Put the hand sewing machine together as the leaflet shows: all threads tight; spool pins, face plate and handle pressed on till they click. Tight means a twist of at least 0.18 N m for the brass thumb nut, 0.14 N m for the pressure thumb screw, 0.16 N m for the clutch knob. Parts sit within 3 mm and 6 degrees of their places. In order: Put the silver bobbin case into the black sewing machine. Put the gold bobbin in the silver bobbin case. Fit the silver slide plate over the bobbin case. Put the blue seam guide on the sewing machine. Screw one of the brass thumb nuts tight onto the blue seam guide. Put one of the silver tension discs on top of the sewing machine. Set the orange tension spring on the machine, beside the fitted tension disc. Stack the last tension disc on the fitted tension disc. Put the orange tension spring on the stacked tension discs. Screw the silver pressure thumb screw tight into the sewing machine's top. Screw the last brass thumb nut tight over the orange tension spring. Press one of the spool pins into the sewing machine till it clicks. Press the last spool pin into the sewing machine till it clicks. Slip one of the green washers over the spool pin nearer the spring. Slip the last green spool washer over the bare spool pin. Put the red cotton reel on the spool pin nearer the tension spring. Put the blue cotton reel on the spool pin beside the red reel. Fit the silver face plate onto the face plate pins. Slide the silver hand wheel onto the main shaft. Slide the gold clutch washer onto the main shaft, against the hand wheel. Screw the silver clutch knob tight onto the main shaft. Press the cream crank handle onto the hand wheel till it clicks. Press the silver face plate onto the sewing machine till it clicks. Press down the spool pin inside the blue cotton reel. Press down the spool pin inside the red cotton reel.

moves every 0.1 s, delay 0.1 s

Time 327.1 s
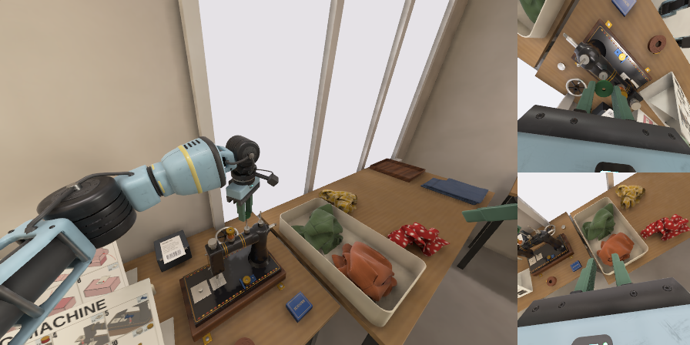C526 R605555314485573566597500522030e648553220 L492592356500600501453501412030e432547308

L501502500
L501504501499500501500
L500506501
L500507500500500500500
L500515500
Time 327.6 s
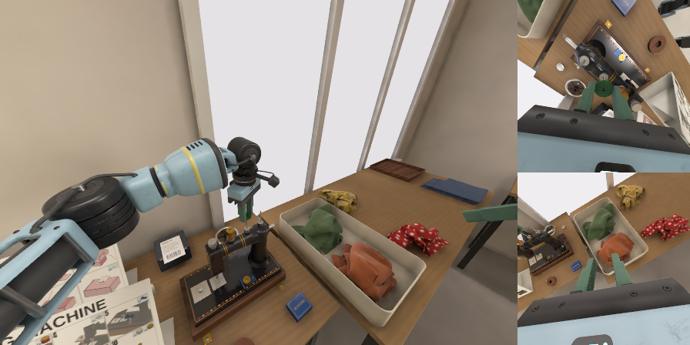C526 R605555314485573566597500522030e647553220 L492594356499600500453500412030e433549308

L500522500
L499525500
L499523500
L500514500
